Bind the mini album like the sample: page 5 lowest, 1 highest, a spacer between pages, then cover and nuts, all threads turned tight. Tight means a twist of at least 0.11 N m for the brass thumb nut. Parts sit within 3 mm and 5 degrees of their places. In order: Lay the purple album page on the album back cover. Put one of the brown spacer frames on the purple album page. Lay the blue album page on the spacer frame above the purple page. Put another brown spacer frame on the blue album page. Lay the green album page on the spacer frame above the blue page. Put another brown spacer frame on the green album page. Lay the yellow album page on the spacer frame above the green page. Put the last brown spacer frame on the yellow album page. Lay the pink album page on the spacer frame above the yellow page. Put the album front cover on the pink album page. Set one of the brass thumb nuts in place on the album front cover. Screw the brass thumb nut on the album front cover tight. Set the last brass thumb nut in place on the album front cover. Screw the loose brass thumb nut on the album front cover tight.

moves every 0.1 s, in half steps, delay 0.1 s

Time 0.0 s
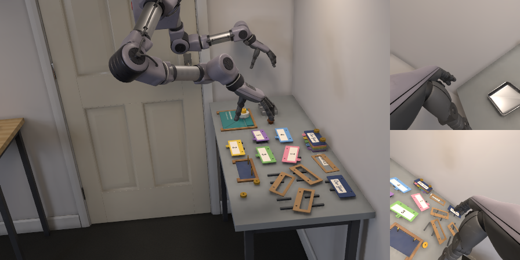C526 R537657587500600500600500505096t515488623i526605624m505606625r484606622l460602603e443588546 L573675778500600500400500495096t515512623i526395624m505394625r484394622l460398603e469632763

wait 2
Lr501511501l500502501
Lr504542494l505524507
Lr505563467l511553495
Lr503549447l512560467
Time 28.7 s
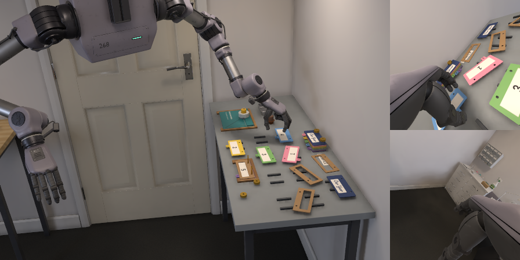C526 R379671515500600500553500415096t515488623i526605624m505606625r484606622l460602603e297602577 L573709665499600500404499527056t515489624i524418625m505418625r489460566l473463559e507607716

L543534553500464498500
L523548530502478500500
L507550511
L500538502
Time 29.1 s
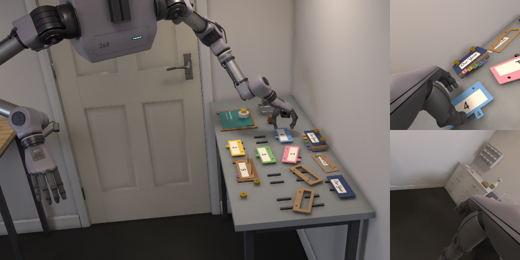C526 R378671515500600500553500415096t515488623i526605624m505606625r484606622l460602603e297602577 L582715677500600500400500500056t515489624i524418625m505418625r489460566l473463559e505614711

hold
L500506500
hold
L500500498
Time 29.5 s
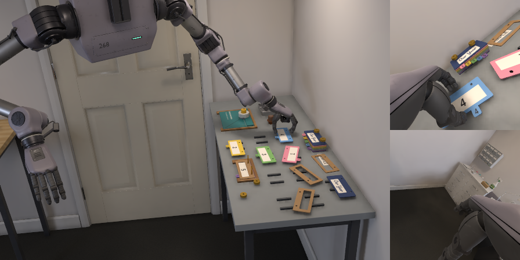C526 R378671515500600500553500415096t515488623i526605624m505606625r484606622l460602603e297602577 L582720678500600501400500500056t515489624i524418625m505418625r489460566l473463559e503620708

hold
hold
L500506500
L500512500498498500500t500498500i500501500m500501500
L500512498t500495500i500505500m500504500
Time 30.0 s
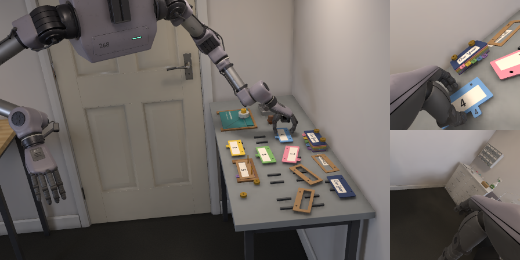C526 R379671515500600500553500415096t515488623i526605624m505606625r484606622l460602603e297602577 L582720678500600501400500500056t515489624i524418625m505418625r489460566l473463559e503620708

L500506500500500500500t500491500i499508500m500508500
Lt500489500i499510500m500510500
Lt500499500i500501500m500500499
Lt501492499i500503500m500503499r500500498l500499499
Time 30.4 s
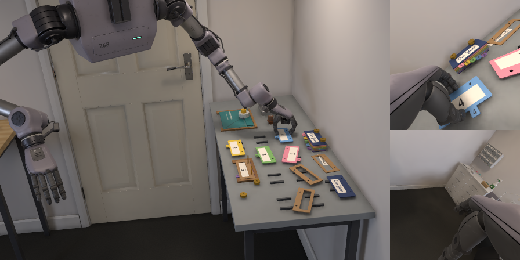C526 R379671515500600500553500415096t515488623i526605624m505606625r484606622l460602603e297602577 L582722677500600500400500499043t515482624i523425625m505424625r489460566l473463559e502622707

Lt501491499m500504499r500500497l500500498
Lt501490498i500504499m500506499r500500497l500500497
Lt501488498i500505499r500500497
Lt501487498m500507499r500500497l500500498
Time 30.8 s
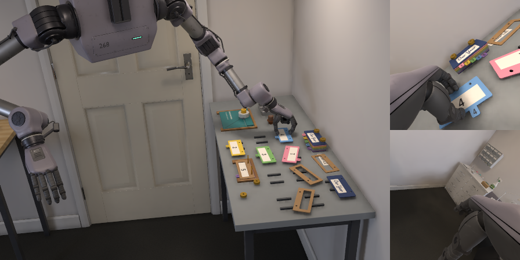C526 R379671515500600500553500415096t515488623i526605624m505606625r484606622l460602603e297602577 L582722677500600500400500499042t515481624i523426625m505424625r489460563l473463557e502621707

L500488500t501486498i500506500r500500497l500500498
L500470500t501485497i500506499m500508498r500500497l500500498
L502446502t501484497i499507499m500509498r500499498l500499498
L500430502
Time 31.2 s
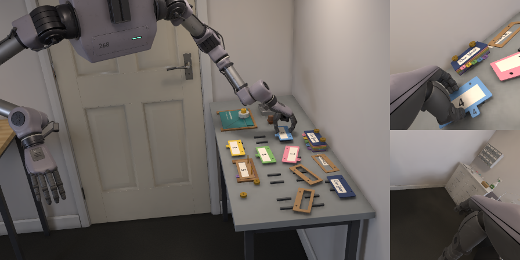C526 R378671515500600500553500415096t515488623i526605624m505606625r484606622l460602603e297602577 L582718677500600500400500499041t514481624i523426625m505423625r489460559l473463554e503619709

L500434500t502483497r500499498l500499498
L500450498
L498474498
L500490500i499508498r500499499l500499499
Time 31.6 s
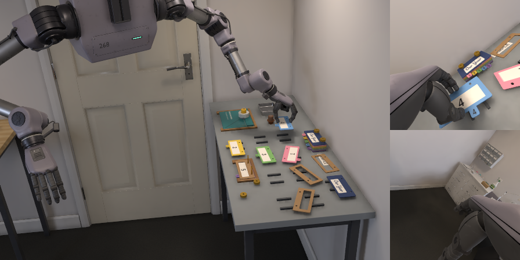C526 R379671515500600500553500415096t515488623i526605624m505606625r484606622l460602603e297602577 L582706677500600500400500499041t514481624i523426625m505423626r488459557l473461552e512602715

hold
hold
hold
B507499500
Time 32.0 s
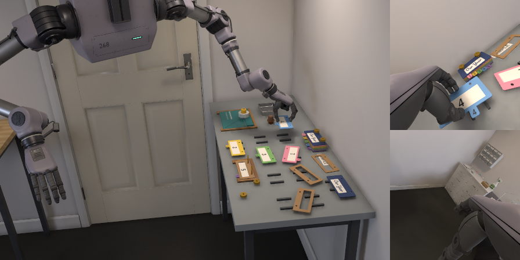C526 R378671515500600500553500415096t515488623i526605624m505606625r484606622l460602603e297602577 L582705677500600500400500499041t514481625i523426625m505424626r488458556l472460551e514600715

B521497500
B535495501
B541494501
B536495500
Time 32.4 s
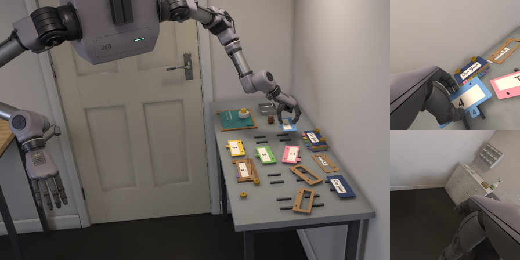C526 R383671506500600500553500415096t515488623i526605624m505606625r484606622l460602603e300602571 L586705669500600500400500499041t514481625i523426625m505424626r488458556l472460551e516600709

B522497500
hold
hold
hold
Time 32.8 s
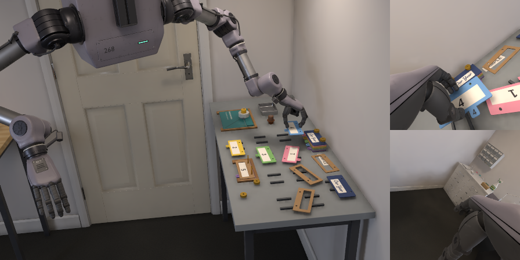C526 R386671499500600500553500415096t515488623i526605624m505606625r484606622l460602603e305602561 L589705662500600500400500499041t514481625i523426625m505424626r488458556l472460551e521600699

hold
hold
L489500487
L475500470
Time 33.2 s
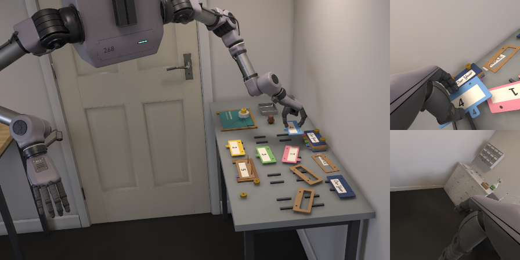C526 R386671500500600500553500415096t515488623i526605624m505606625r484606622l460602603e304602561 L589705662500600500400500499041t514481625i523426625m505424626r488458556l472460551e520600700

L455500448500498500500
L442500431
L433500419
L429500414500498500500
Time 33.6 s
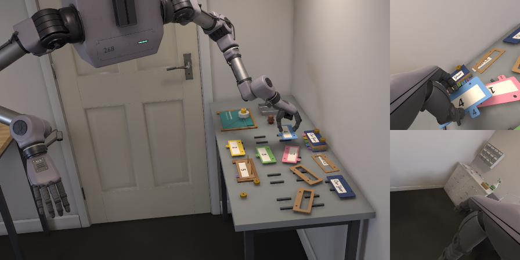C526 R386671499500600500553500415096t515488623i526605624m505606625r484606622l460602603e304602561 L579705650500600500400500498041t514481625i523426625m505424626r488458556l472460551e516605700

L429500416
L426500412
L429500416
L429500414500498500500
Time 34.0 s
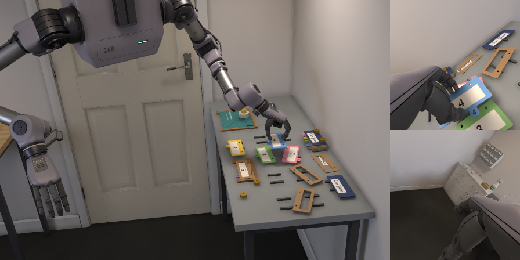C526 R386671499500600500553500415096t515488623i526605624m505606625r484606622l460602603e304602561 L565705633500600500400500497041t514481625i523426625m505424626r488458556l472460551e500621696

L431502417
L438500425
L451500440
L466500459498498500500
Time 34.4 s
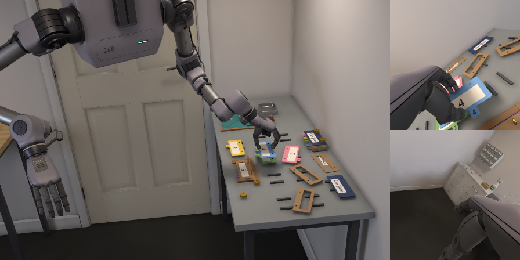C526 R385671499500600500553500415096t515488623i526605624m505606625r484606622l460602603e304602561 L551705617500600500400500496041t514481625i523426625m505424626r488458556l472460551e481637682

L484500481
hold
hold
hold
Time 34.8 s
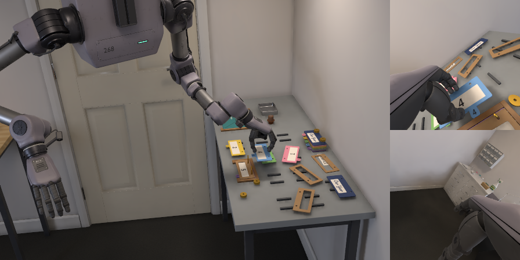C526 R386671499500600500553500415096t515488623i526605624m505606625r484606622l460602603e304602561 L548705613500600500400500495041t514481625i523426625m505424626r488458556l472460551e474641676

L484502497
L465506495500498502500
L445510493
L439512493500498500500
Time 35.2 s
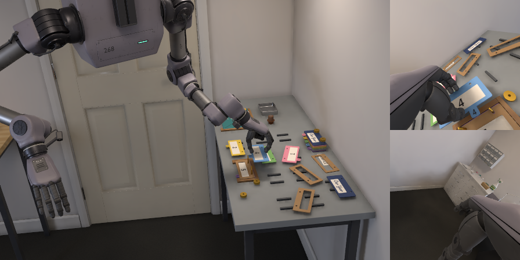C526 R385671499500600500553500415096t515488623i526605624m505606625r484606622l460602603e304602561 L544706612500600500400500494041t514481625i523426625m505424626r488458556l472460551e471641675

L437512493500498500500
L445516493500498500500
L465520495500498500500
L484522499
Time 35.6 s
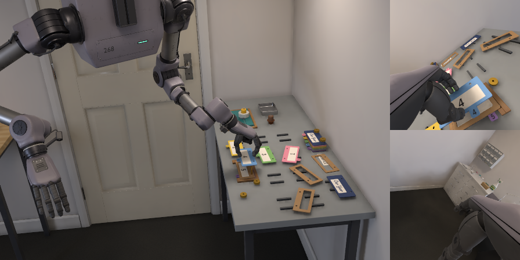C526 R386671499500600500553500415096t515488623i526605624m505606625r484606622l460602603e304602561 L532709611500600500400500493041t514481625i523426625m505424626r488458556l472460551e457641671

L498518500
L500512500
L500510500
L500508500
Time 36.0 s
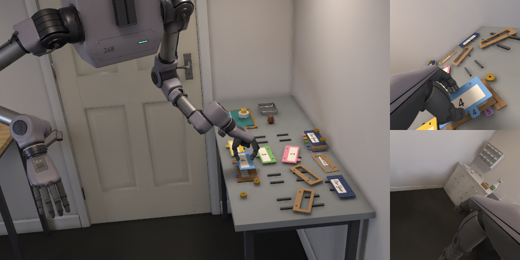C526 R386671499500600500553500415096t515488623i526605624m505606625r484606622l460602603e304602561 L531712611500600500400500493041t514481625i523426625m505424626r488458556l472460551e455642669

hold
hold
hold
L500512502
L500526502
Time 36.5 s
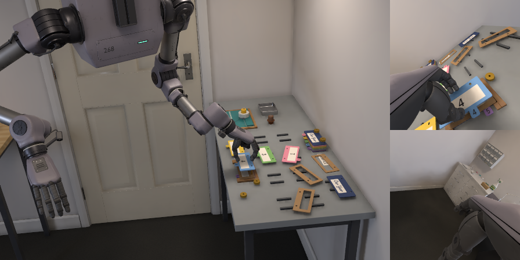C526 R386671499500600500553500415096t515488623i526605624m505606625r484606622l460602603e304602561 L531713611500600500400500493041t514481625i523426625m505424626r488458556l472460551e455642669

L500534500
L502534498
L502528500
L500518500i499507499r500499500l500499500
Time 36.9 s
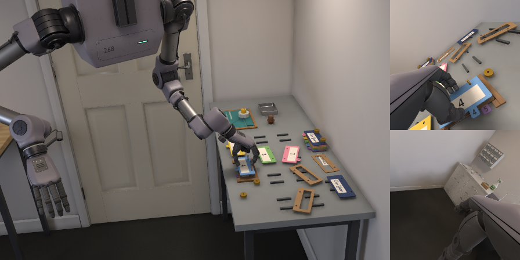C526 R386671499500600500553500415096t515488623i526605624m505606625r484606622l460602603e304602561 L531719611500600500400500493041t514481625i523426625m505424626r488458556l472460551e456643668

L500508500t502488498i500504499m500506498r500500502l500500501
L500502500500502500500t501498499i500498500m500501499r500502506l500501504
Lt501504500i501494500m500497500r500501507l501503506
Lt501506500i501494500m500496500r500501506l501502506
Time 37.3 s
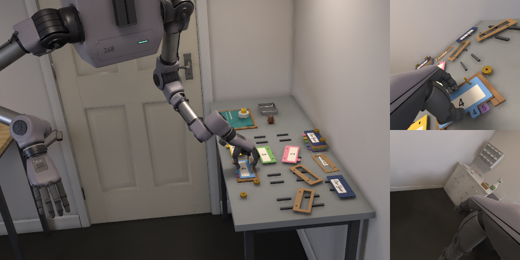C526 R386671499500600500553500415096t515488623i526605624m505606625r484606622l460602603e304602561 L531722611500600500400500493042t514481624i523426625m505423625r488458559l472461553e457643667

L500500500r500501505l500501505
Lt500503500m500499500
L500498500m500499500
L500484500t500502500i500498500m500498500
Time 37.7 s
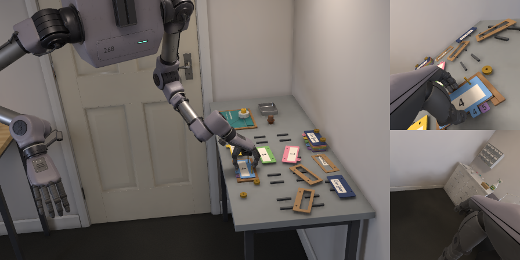C526 R386671499500600500553500415096t515488623i526605624m505606625r484606622l460602603e304602561 L531722611500600500400500494052t515487624i523420625m505420625r489460566l473463560e457643667

L502466500
L510446497500498500500
L525436492500496500500
L557454481500490500500
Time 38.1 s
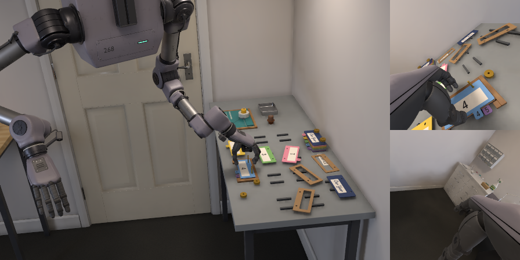C526 R386671499500600500553500415096t515488623i526605624m505606625r484606622l460602603e304602561 L532715611500600500400500493055t515488624i524419625m505418625r489460566l473463560e456642669

L584480473500486500500
L600496468500482500500
L602498467500482500500
L602500467502482500500
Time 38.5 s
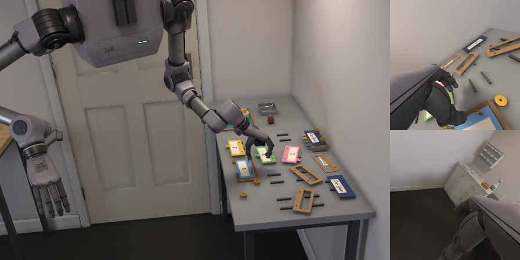C526 R386671499500600500553500415096t515488623i526605624m505606625r484606622l460602603e304602561 L547709606500600500401500484055t515488624i524418625m505418625r489460566l473463560e470646665

L604500467502482500500
L600500468500482498500
L602500467500482498500
L596504470500482500500
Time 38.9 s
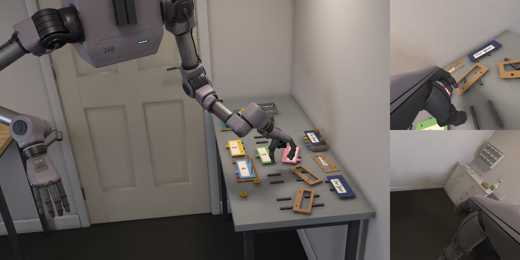C526 R386671499500600500553500415096t515488623i526605624m505606625r484606622l460602603e304602561 L568709599500600500404500472055t515488624i524418625m505418625r489460566l473463560e489649653

L590510472500484500500
L563528481500488500500
L537546489502492498500
L514550495
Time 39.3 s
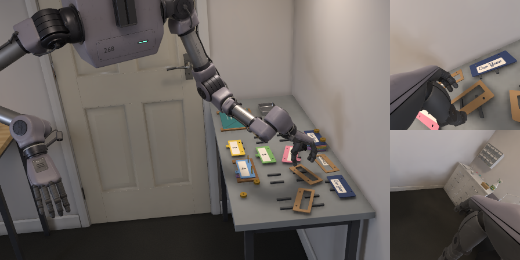C526 R386671499500600500553500415096t515488623i526605624m505606625r484606622l460602603e304602561 L585712594499600500408499461055t515488624i524418625m505418625r489460566l473463560e503648640

L504540498
L498524500
hold
hold
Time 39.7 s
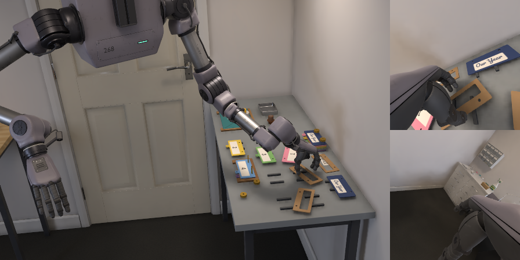C526 R386671499500600500553500415096t515488623i526605624m505606625r484606622l460602603e304602561 L587720594500600501409500460055t515488624i524418625m505418625r489460566l473463560e504647634

hold
L500508502
L500514502500498500500t500498500i500502500m500502500
L500512500t500494500i499505500m500505500
L500504498500502500500t500491500i499508500m500508500
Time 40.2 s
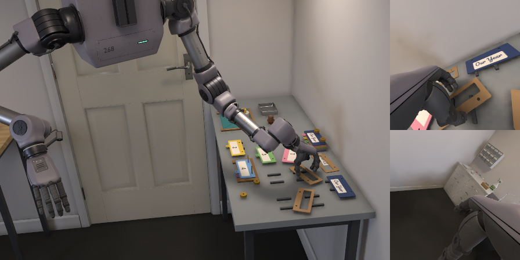C526 R386671499500600500553500415096t515488623i526605624m505606625r484606622l460602603e304602561 L587722594500600500409500459055t515488624i524419625m505418625r489460566l473463560e504648633

Lt500501500i499510500m500510500
L500500502t500496499i500501500m500502499r500500499l500500499
Lt501491499i500501500m500503499r500500497l500500498
Lt501489499l500500497
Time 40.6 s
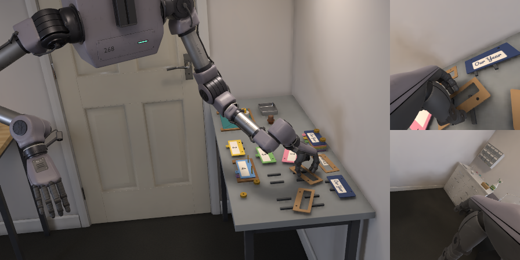C526 R386671499500600500553500415096t515488623i526605624m505606625r484606622l460602603e304602561 L587722594500600500408501460045t515485624i523427625m505425626r489460566l473463560e504647633

Lt501491499i500502500m500503499r500500497
Lt501490498m500504498r500500497l500500497
L500500500t501489498i500503499m500505498r500500497
L500484500t501488498i500504499m500506498r500500497l500500498
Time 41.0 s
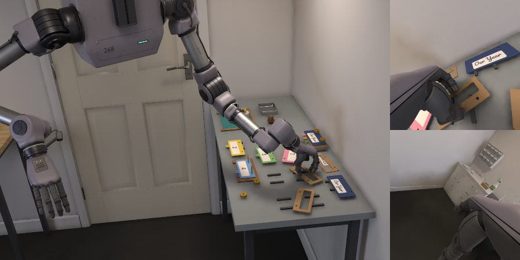C526 R386671499500600500553500415096t515488623i526605624m505606625r484606622l460602603e304602561 L587722593500600500408500460042t515481624i523425625m505423625r489460562l473463556e504648633

L500462500t501488498i500505499r500499497l500499498
L496436502500506500500t501486497m500507498l500499498
L490422503500516500500i500506499r500499498l500499498
L476438506500538502500
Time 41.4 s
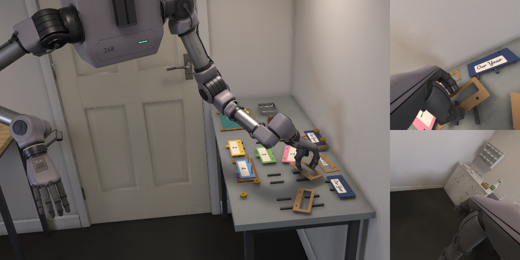C526 R386671499500600500553500415096t515488623i526605624m505606625r484606622l460602603e304602561 L587715593501600500408501461042t515481624i523425625m505423625r488459558l473462554e504648637

L465462509500556502500r500499498l500499498
L457486512500566500500
L455494512498568500500
L457500510498570500500
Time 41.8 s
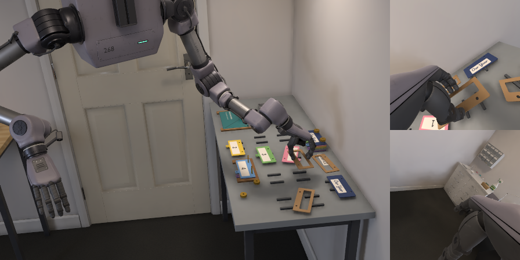C526 R386671499500600500553500415096t515488623i526605624m505606625r484606622l460602603e304602561 L580705595500600501400500495042t515480624i523425625m505423625r488458556l472461551e500646654

L457500510500568500500
L457502510500568500500
L457500512498568502500
L457500512498570502500
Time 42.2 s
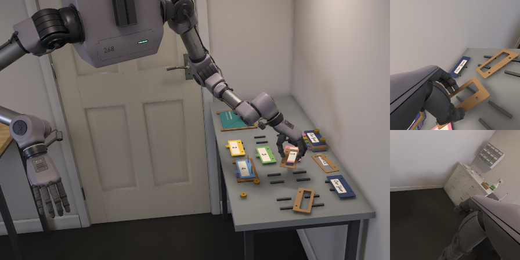C526 R386671499500600500553500415096t515488623i526605624m505606625r484606622l460602603e304602561 L571705597501600501409500541042t515480624i523425625m505423625r488458556l472461551e498641669

L457500512498570500500
L457502510498568500500
L459502511500568502500
L459500511500568502500
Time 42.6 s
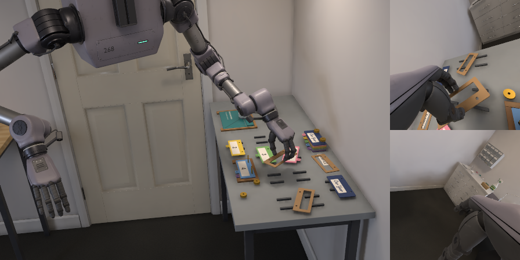C526 R386671499500600500553500415096t515488623i526605624m505606625r484606622l460602603e304602561 L562705599501600500439500579042t515480624i523425625m505423625r488458556l472461551e502633682

L459500509498568502500
L457500512498568502500
L459500509500568500500
L459500511500570500500
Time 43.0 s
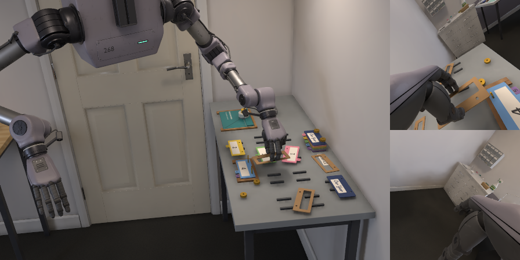C526 R386671499500600500553500415096t515488623i526605624m505606625r484606622l460602603e304602561 L554705601500600500483500598042t515480624i523425625m505423625r488458556l472461551e510625687

L459500509500568502500
L459500509500568502500
L459500509500568502500
L459500509500568502500
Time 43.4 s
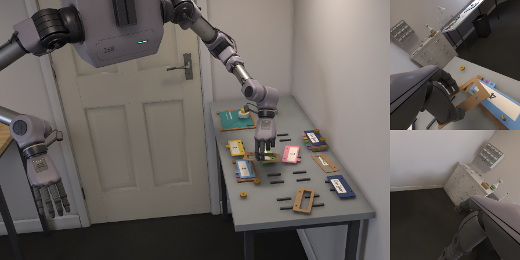C526 R386671499500600500553500415096t515488623i526605624m505606625r484606622l460602603e304602561 L545705603501600500530500595042t515480624i523425625m505423625r488458556l472461551e516620687

L461500511500568502500
L459502509500570502500
L457502512502570502500
L457502510502568502500
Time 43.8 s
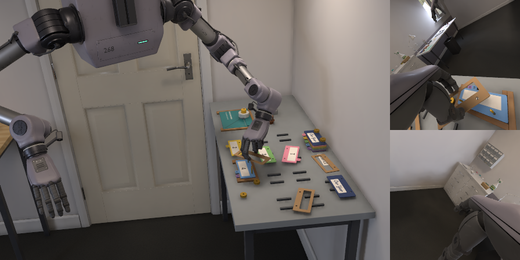C526 R386671499500600500553500415096t515488623i526605624m505606625r484606622l460602603e304602561 L536705605501600499571500570042t515480624i523425625m505423625r488458556l472461551e517624683

L459502509502566500500
L461500509502566500500
L463500509502560500500
L472500506502546500500
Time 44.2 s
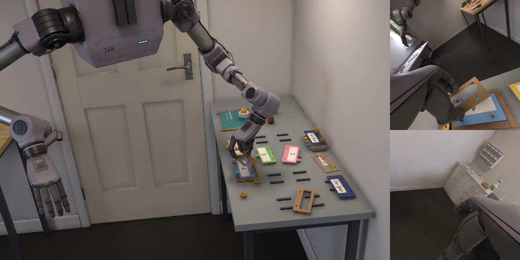C526 R386671499500600500553500415096t515488623i526605624m505606625r484606622l460602603e305602561 L527705608500600499595500530042t515480624i523425625m505423625r488458556l472461551e510633676

L482502503502532502500
L490502501502518502500
hold
hold
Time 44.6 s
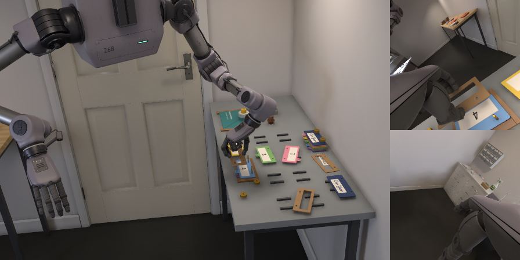C526 R386671499500600500553500415096t515488623i526605624m505606625r484606622l460602603e304602561 L523705608500600500600500505042t515480624i523425625m505423625r488458556l472461551e504639671

hold
L514504505
L531510507500498500500
L541518511
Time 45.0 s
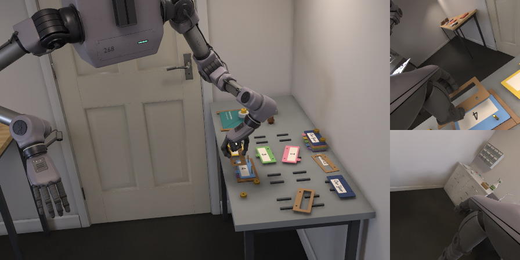C526 R385671499500600500553500415096t515488623i526605624m505606625r484606622l460602603e304602561 L523706609500600500600500504042t515480624i523425625m505423625r488458556l472461551e505639670

L537522509
L523524506
L508520501
L500516500
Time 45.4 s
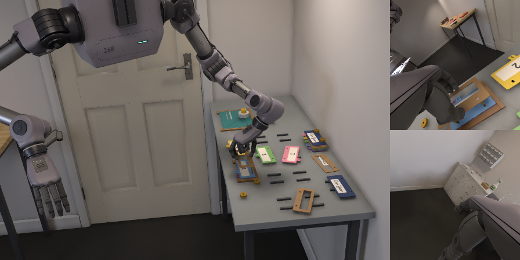C526 R386671499500600500553500415096t515488623i526605624m505606625r484606622l460602603e304602561 L531710610500600500600500505042t515480624i523425625m505423625r488458556l472461551e508638668

L500512500
L502508500
L500508500
hold
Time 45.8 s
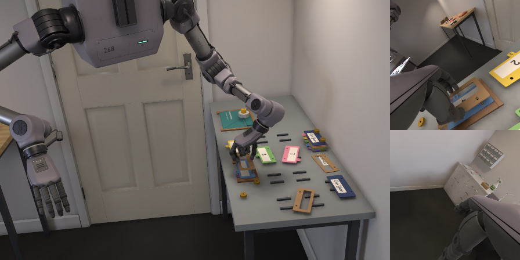C526 R386671499500600500553500415096t515488623i526605624m505606625r484606622l460602603e304602561 L531713611500600500600500505042t515480624i523425625m505423625r488458556l472461551e507639666

hold
hold
L500512500
L500524500
